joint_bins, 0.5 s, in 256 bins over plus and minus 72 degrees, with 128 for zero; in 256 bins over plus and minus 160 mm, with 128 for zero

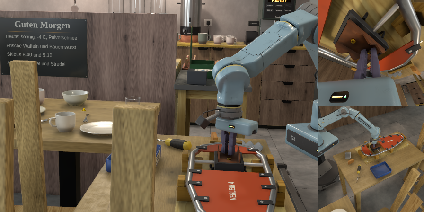R joints -44 54 -26 71 4 70 142, 605 326 76, 1 0 -100, 57 -82 0, 9. Torso joints 486. Base. Camera 1077 1417 445, -25 -95 -21, -97 25 2

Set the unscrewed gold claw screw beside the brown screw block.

141 125 155 128 105 123 39 0 128 128 128 128
